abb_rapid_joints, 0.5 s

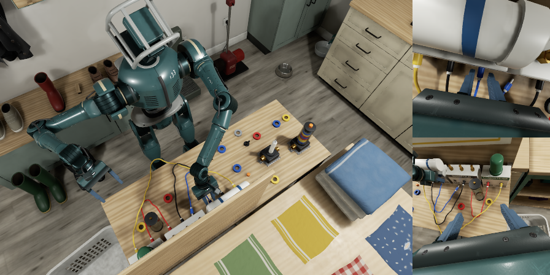R joints 127 112 -108 132 -91 72 4, 368 -393 268, 61 21 -77, 32 -95 0, 84. L joints 93 -7 -122 62 -95 55 75, 576 -61 66, 39 -1 -92, -2 -100 0, 29. Torso joints 485. Base. Camera 862 -261 1264, -42 27 -87, 57 82 -1
T_ROB_R: MoveAbsJ [127.3,111.9,-107.5,131.9,-90.8,71.8,3.5], vmax, fine, tool0;
T_ROB_R: g_MoveTo 84.3;
T_ROB_L: MoveAbsJ [93.1,-7.1,-122.2,61.6,-95.1,54.9,75.1], vmax, fine, tool0;
T_ROB_L: g_MoveTo 29.0;
Set_torso [484.8];
Set_base [0.0,0.0,0.0];

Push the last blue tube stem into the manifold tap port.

T_ROB_L: MoveAbsJ [100.1,-4.2,-119.2,69.9,-93.2,59.0,77.4], vmax, fine, tool0;
Set_base [0.2,0.0,0.0];
